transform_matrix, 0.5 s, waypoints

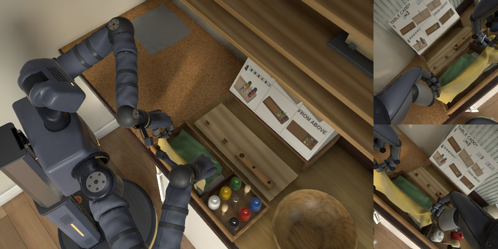R 366 -307 163, 0 2 -100, 96 27 1, 0, tips 17 43 122, 24 57 125, 6 57 124, -10 43 56, -22 42 51. L 342 -115 162, 0 -2 -100, -100 4 0, 0, tips 17 -44 121, 24 -59 125, 6 -56 124, -10 -43 56, -22 -42 51. Base. Camera 67 -691 1332, 27 42 -87, 84 -55 0
right matrix: -0.274 0.962 0.000 0.366 0.962 0.274 0.022 -0.307 0.022 0.006 -1.000 0.163; gripper: 0.000; thumb: 0.017 0.043 0.122; index: 0.024 0.057 0.125; middle: 0.006 0.057 0.124; ring: -0.010 0.043 0.056; little: -0.022 0.042 0.051
left matrix: -0.035 -0.999 -0.002 0.342 -0.999 0.035 -0.025 -0.115 0.025 0.001 -1.000 0.162; gripper: 0.000; thumb: 0.017 -0.044 0.121; index: 0.024 -0.059 0.125; middle: 0.006 -0.056 0.124; ring: -0.010 -0.043 0.056; little: -0.022 -0.042 0.051
base: 0.000 0.000 0.000

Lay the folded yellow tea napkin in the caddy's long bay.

right matrix: -0.278 0.955 0.103 0.435 0.960 0.274 0.056 -0.299 0.025 0.115 -0.993 0.086; thumb: 0.018 0.059 0.115; index: 0.022 0.047 0.121; middle: 0.005 0.049 0.121; ring: -0.010 0.043 0.055
left matrix: -0.039 -0.993 0.115 0.410 -0.999 0.036 -0.034 -0.107 0.030 -0.117 -0.993 0.085; thumb: 0.018 -0.058 0.115; index: 0.022 -0.049 0.121; middle: 0.006 -0.048 0.120; little: -0.021 -0.042 0.051
